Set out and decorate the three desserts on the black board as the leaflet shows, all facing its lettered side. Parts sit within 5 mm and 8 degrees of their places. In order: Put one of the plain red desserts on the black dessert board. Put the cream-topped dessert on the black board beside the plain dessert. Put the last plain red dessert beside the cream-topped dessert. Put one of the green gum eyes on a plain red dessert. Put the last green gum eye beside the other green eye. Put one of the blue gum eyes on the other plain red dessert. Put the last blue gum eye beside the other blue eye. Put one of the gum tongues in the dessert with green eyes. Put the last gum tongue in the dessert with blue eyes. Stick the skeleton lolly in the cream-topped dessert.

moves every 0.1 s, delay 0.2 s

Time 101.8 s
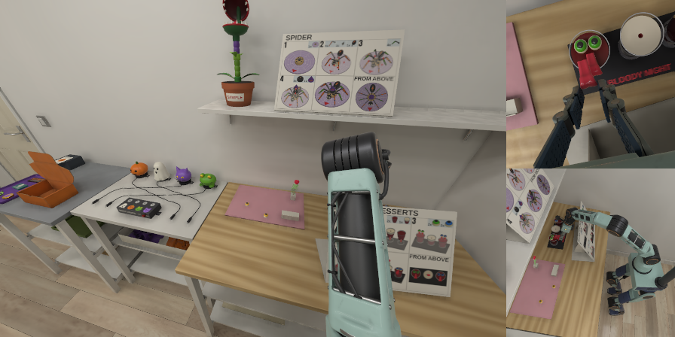C531 R615641398506595530598499481025e552543322 E505531

R554498492
R553499492
R553499492
R548502493
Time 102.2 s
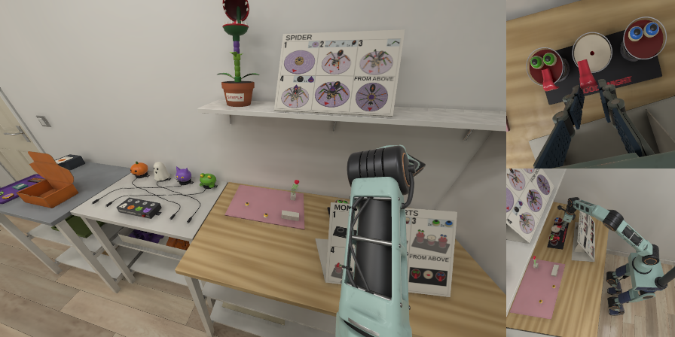C531 R639640395506595530598500482025e569552323 E505531

R542504494
R529506496
R518506498
R508503500
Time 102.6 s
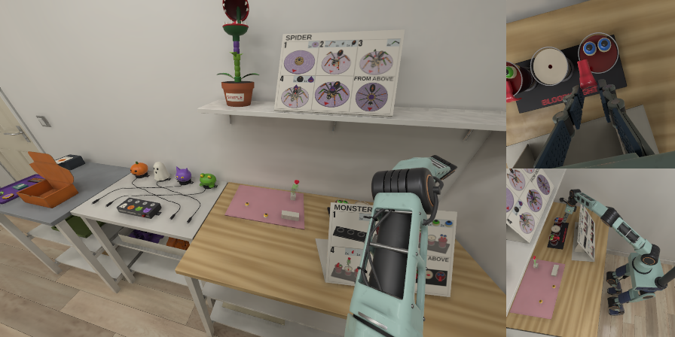C531 R659641391506595530598500482025e583563321 E505531

hold
hold
hold
R500508503
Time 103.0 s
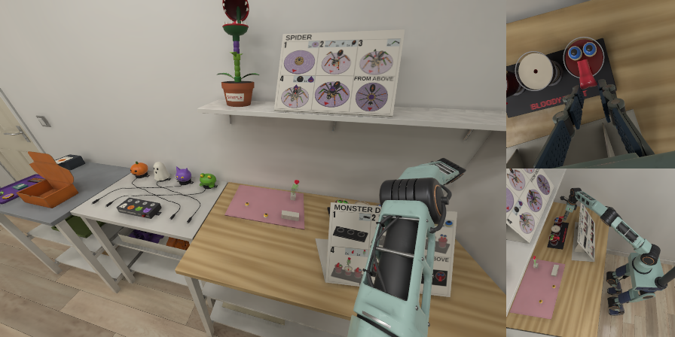C531 R661642391506595531598500482025e585564321 E505531

R501516505
R501519504
R501515502
R500513501
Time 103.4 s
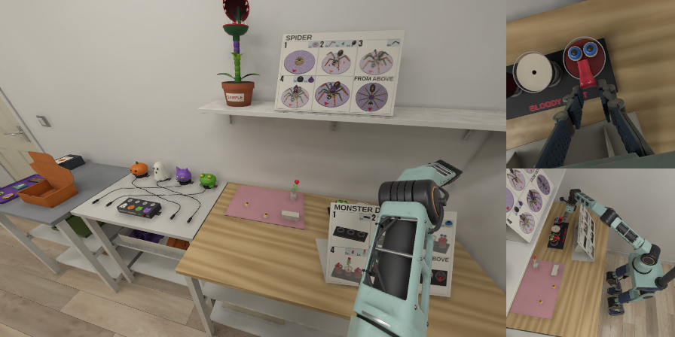C531 R662648393506595531598500482025e586568322 E505531

R500512500
R500507500
hold
hold
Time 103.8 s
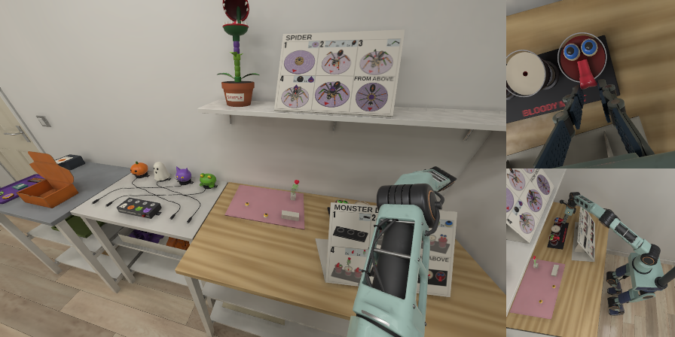C531 R662652393506595531598500482025e586570322 E505531

R500500500500500500510
R500500500500500500507
hold
hold
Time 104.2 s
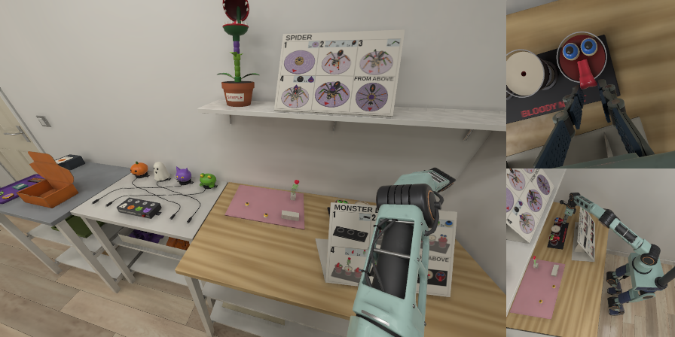C531 R662652393506595531598499482031e586570322 E505531

hold
hold
R500491497
R498482495e498485495
R491476497501500500500
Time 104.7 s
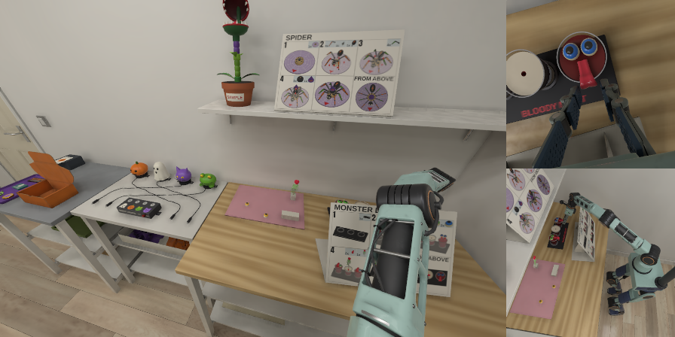C531 R662651392506595531598500482033e586569322 E505531

R482475502502500500515
R469479510503500499500
R460483517504500499500
R455486521505500499500
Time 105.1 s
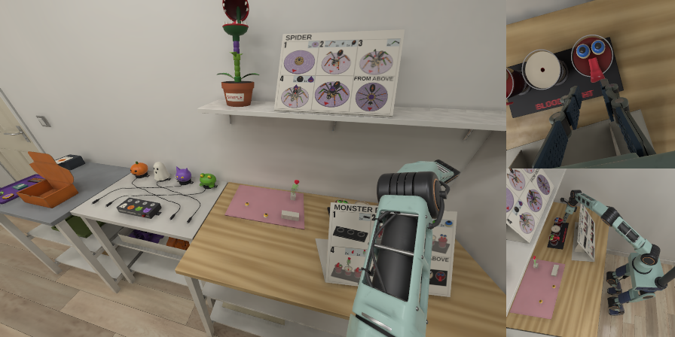C531 R654641393507594534598499481041e578557321 E505531

R454486522506501499500
R453486522506501499500
R453487522505500499500
R454489522506500499500
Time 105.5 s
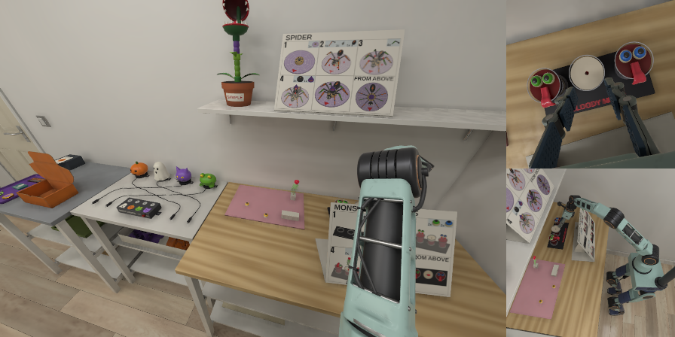C531 R634635403509590542598499481048e563545320 E505531

R453490523506500499500
R453491523506501499500
R453492523507501499500
R454492523507500499500
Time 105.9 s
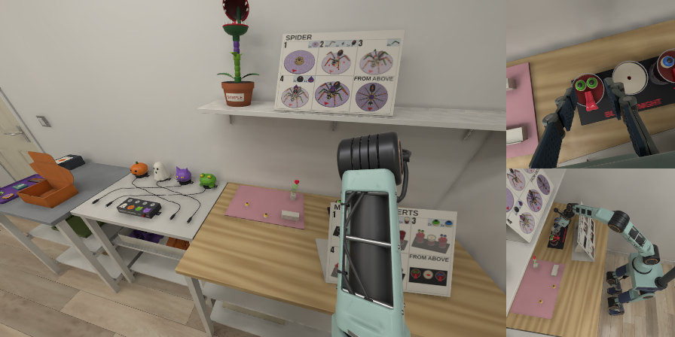C531 R611630414511585552598499480048e550538318 E505531

R454491523506500499500
R452492524506500499500
R452494524506500499500
R453495524506500499500
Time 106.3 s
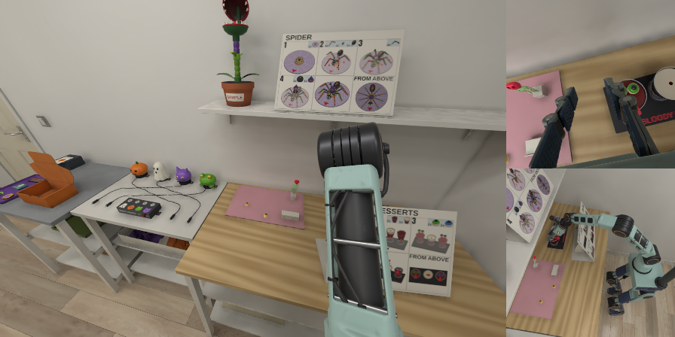C531 R593627423513580559598500479048e539534316 E505531

R454496524505501499500
R454498524504501499500
R455499524504500499500
R463502521504500499500
